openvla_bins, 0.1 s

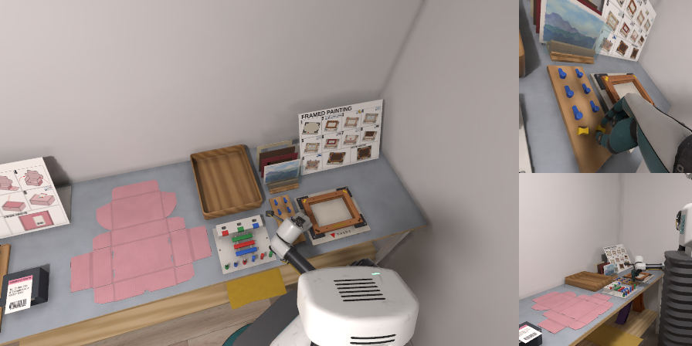R 150 234 1385, -5 56 83, 60 -65 47, 7, tips 15 31 124, 15 62 126, 7 44 75, -10 41 66, -21 39 59. Base. Camera 1292, 6 -57 -82

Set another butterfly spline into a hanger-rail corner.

128 128 128 128 127 129 1 128 128 128 128 128 128 128 128 128 128 128 128 128 128 128 128 128 128
